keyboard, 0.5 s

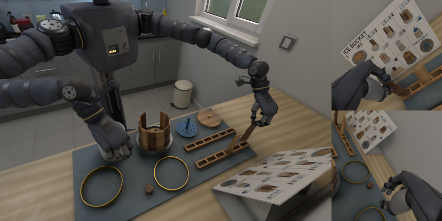R -123 430 280, 0 100 0, 82 0 -57, 18, tips 15 31 125, 24 63 126, 6 64 125, -10 40 66, -21 40 59. L 407 468 460, 1 100 0, -41 1 91, 3, tips 15 -38 124, 24 -55 126, 7 -57 125, -10 -40 60, -21 -40 55. Base. Camera 1530, 3 67 74, 100 -5 0

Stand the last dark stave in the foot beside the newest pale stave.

L> a107 r41 w36 e8 x3 ring 0 -2 -3 little -1 -2 -4
